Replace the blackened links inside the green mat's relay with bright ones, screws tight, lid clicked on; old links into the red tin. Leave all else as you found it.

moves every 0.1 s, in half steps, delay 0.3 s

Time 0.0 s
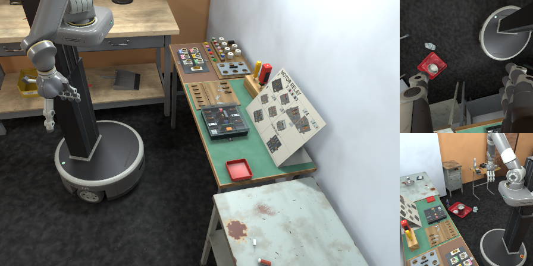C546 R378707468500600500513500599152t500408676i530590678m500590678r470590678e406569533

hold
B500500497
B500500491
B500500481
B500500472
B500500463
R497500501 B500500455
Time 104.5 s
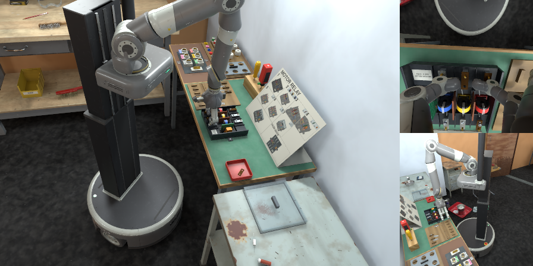C546 R534761530500600500475500597021t500477657i530625657m500521660r470623659e531596506

Rm500495500
Rt500503500m500495500
Rt500503500m500495500
Rt500504500m500495500
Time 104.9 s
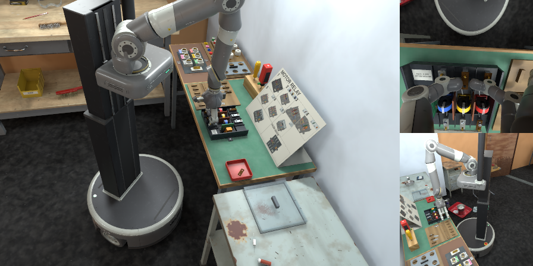C546 R534761530500600500475500597010t500482658i530625657m500515660r470622659e531596506

Rt500504500m500499500
Rt500504500m500501500
Rt500504500
Rt500504500
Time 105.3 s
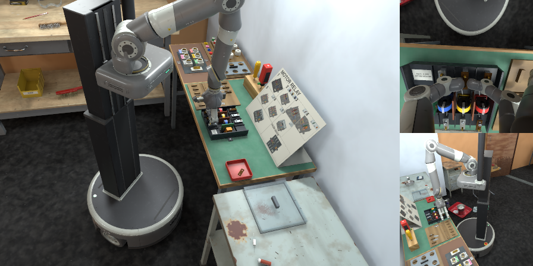C546 R534761530500600500475500597002t500485658i530625657m500511660r470622659e531596506

Rt500504500
Rt500500499i500499501m500496498r500502498
Rt500501499i500494505m500493497r500499501
Rt500503497i500493506m500490495r500495504
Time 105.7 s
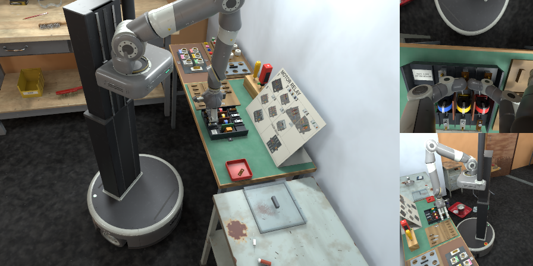C546 R534761530500600500475500597000t500489657i530625657m500512660r470622659e531596506

Rt500503498i500493506r500492507
R499494497t500502499i500492506m500495498r500491507
R499484497i500492506m500494497r500492506
R501460498t500503499i500492506m500494497r500494504
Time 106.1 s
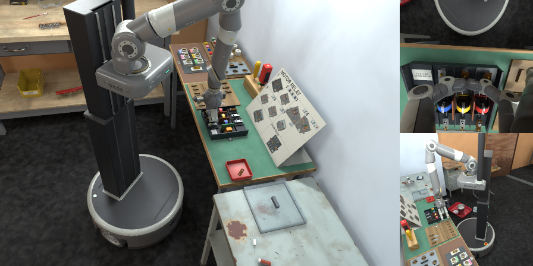C546 R534761530500600500475500597000t500490656i530619662m500509659r470618663e531596506

R502440492500498500500t500504498i500492505m500493496r500497502
R513444462502488501500i500492505
R526460428504478502500m500493496
R537478407504474502500i500493504
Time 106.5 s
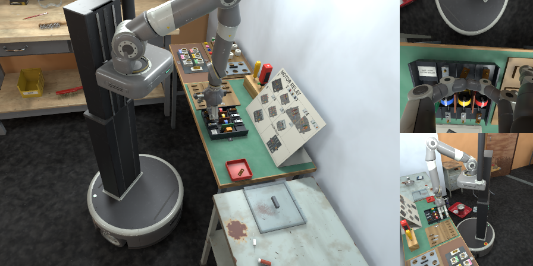C546 R535751528501600500473500596000t500490657i530608670m500508659r470606672e526588504

R542492398504472502500i500494503m500493497r500501499
R540500397504470502500t500499500i500494503m500499499
R541502395504470502500i500499500r500505496
R541500395504470502500i500505497m500499499r500510493
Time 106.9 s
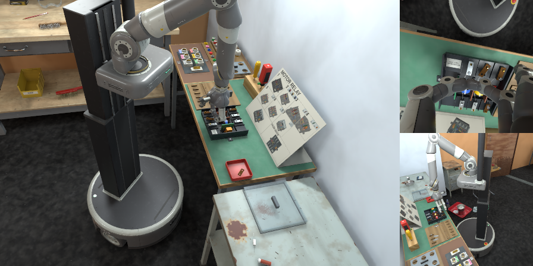C546 R542747510499600502456498590000t500490657i530601674m500508659r470605672e521586479

R541500395503468504500i500508495r500512492
R543500391503468504500i500508495r500511492
R544500388504468502500i500506496r500508494
R546502384504466502500i500504498r500505496
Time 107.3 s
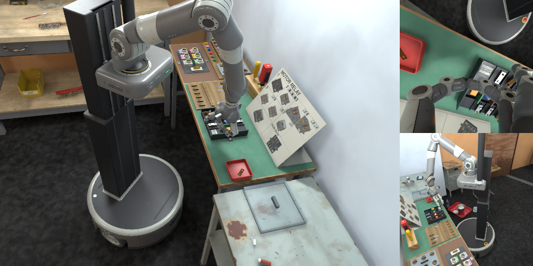C546 R552747484496600505434494575000t500488657i530604671m500509659r470610669e513592454

R543514391501468503500
R537536407501472503500t500501500
R528548438500480500500
R512548472498490499500
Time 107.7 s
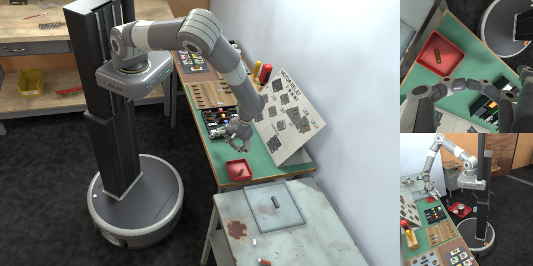C546 R561749459492599506418490557000t500488657i530610668m500509659r470612668e507602438

R503536495i500501499
R501516503498500499500
Rt500502500m500498499
R500498500
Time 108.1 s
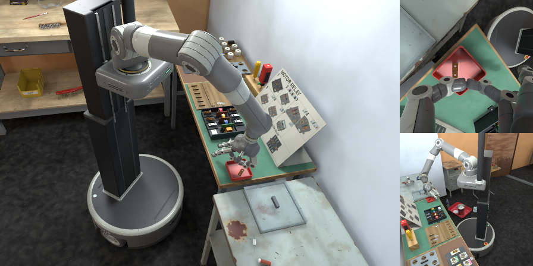C546 R564758453491599506415489551000t500488657i530610668m500509659r470612667e509612434

hold
R498484504t500500499i500501499m500499499
R495458509500502500500t500495500i500507496m500504500r500508494e484468501
R485452537498512499500t500489501i500511492m500510500e486456511
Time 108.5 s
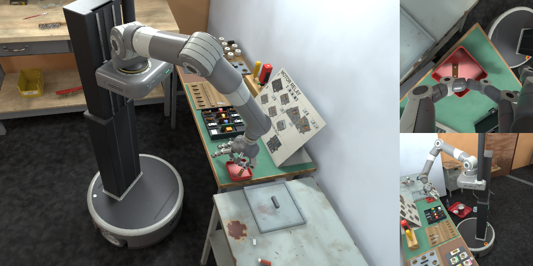C546 R564758453491599505415490551000t500489657i530611668m500509659r470612667e509612435

R469472578499524497500t500489501i500512491m500511501e502452530
R458490607497530496500i500506495r500505496e519454550
R455498617497532496500r500505496e530456565
R455500614499534497500t500498500i500504497m500502500r500505495e536460575
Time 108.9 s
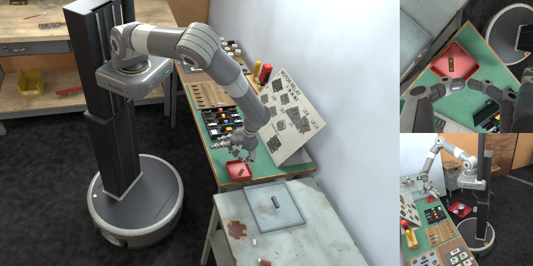C546 R559750465494600505422492562015t500480658i530620661m500518660r470619662e508604438

R456498608498532499500r500504496e538464583
R457500604496530498500r500504496e538468592
R458500602496530498500r500503497e535472602
R458500602498530499500
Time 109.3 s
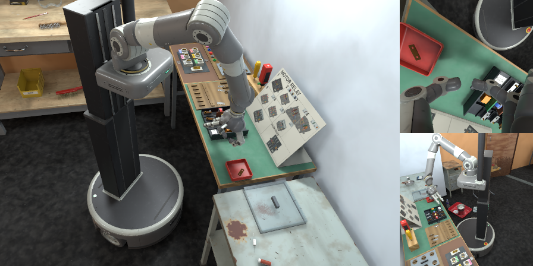C546 R549750490497600504439495579020t500477658i530624658m500521660r470620661e516594455

R459500601498530499500
R459500601496530498500r500503497
R463506598496528498500r500503497
R464518592497526501500r500503497
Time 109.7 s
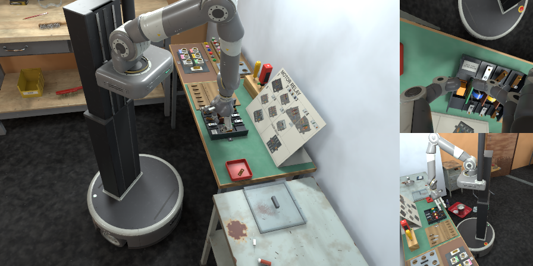C546 R542750510499600502456497590021t500477658i530624658m500521660r470619662e523588480

R474528563497520501500r500503497
R490534524r500503497
R496526503
Rr500505496
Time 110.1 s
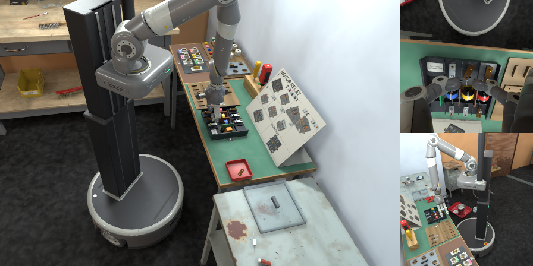C546 R535754529500600499474501597021t500477658i530624658m500521660r470617663e526589505

R501500498
hold
Rr500505496
Rr500504496
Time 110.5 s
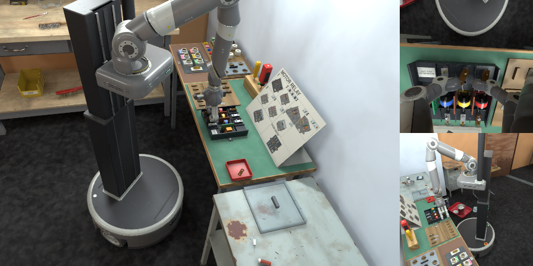C546 R534757530500600500475500597021t500477658i530624658m500521660r470619662e528592508

Rt500494500m500506500
R500500500r500504496
Rr500503497
hold
hold
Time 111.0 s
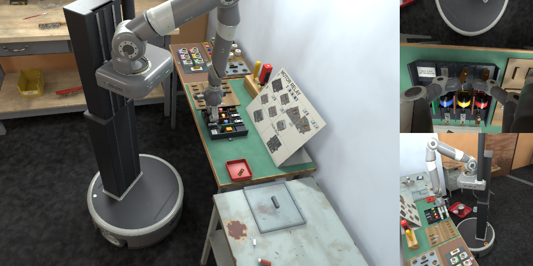C546 R534757530500600500475500597028t500474658i530624658m500525660r470621661e528592508

Rr500503497
hold
Rr500503497
R500504500r500503497
R500514500r500503497
R500520500r500503497
